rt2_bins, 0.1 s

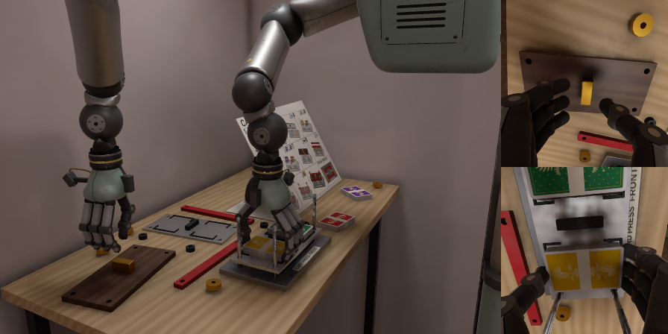R 332 6 858, 2 -3 -100, -100 2 -2, 84, tips 0 -51 145, 23 50 147, 0 51 147, -23 51 147. L 585 174 887, 0 0 -100, 16 -99 0, 35, tips 0 27 145, 23 -26 147, 0 -26 147, -23 -25 146. Base. Camera -42 741 1250, 47 -84 -27, -88 -48 -2

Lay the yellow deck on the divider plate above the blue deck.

0 128 128 128 130 129 128 116 128 128 128 128 128 128 128 128 128 128 128 128 128 128 128 128 128 128 184 128 128 128 128 128 128 128 128 128 128 128 128 128 128 128
